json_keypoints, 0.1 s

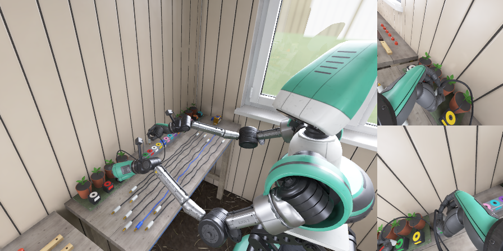R 761 33 142, 40 70 -59, 85 -52 -3, 0, tips 18 40 107, 19 53 109, 7 45 62, -10 44 55, -22 42 50. L 774 230 97, 73 -40 -55, -46 -89 3, 0, tips 17 -40 107, 19 -53 108, 7 -45 62, -10 -43 56, -22 -42 50. Base. Camera 144 680 734, 44 -75 -50, -85 -52 3
{"right": {"points": [712.5, -50.9, 212.4, 752.6, 38.1, 142.0, 769.6, 27.7, 141.3], "thumb": [18.0, 39.6, 107.4], "index": [19.2, 53.2, 108.6], "middle": [6.6, 45.0, 62.4], "ring": [-10.2, 43.6, 55.5], "little": [-21.9, 41.8, 50.4]}, "left": {"points": [685.6, 278.0, 162.7, 768.9, 220.8, 97.2, 778.2, 238.5, 96.6], "thumb": [17.4, -39.7, 107.5], "index": [19.1, -53.2, 107.8], "middle": [6.6, -45.0, 62.4], "ring": [-9.9, -43.0, 55.8], "little": [-21.7, -41.8, 50.3]}, "base": [0.0, 0.0, 0.000]}

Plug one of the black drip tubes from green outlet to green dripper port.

{"right": {"points": [722.7, -30.8, 200.9, 762.8, 58.1, 130.3, 779.8, 47.7, 129.7], "thumb": [19.9, 56.0, 97.0], "index": [22.0, 38.2, 98.2], "middle": [6.6, 44.9, 62.4], "ring": [-10.3, 43.7, 54.8], "little": [-21.8, 42.4, 49.9]}, "left": {"points": [685.0, 278.5, 162.1, 768.4, 221.1, 96.8, 777.6, 238.9, 96.1], "thumb": [20.9, -59.7, 92.5], "index": [23.5, -35.2, 94.8], "middle": [6.6, -44.6, 62.9], "ring": [-10.0, -43.1, 55.8], "little": [-21.3, -41.8, 50.3]}}
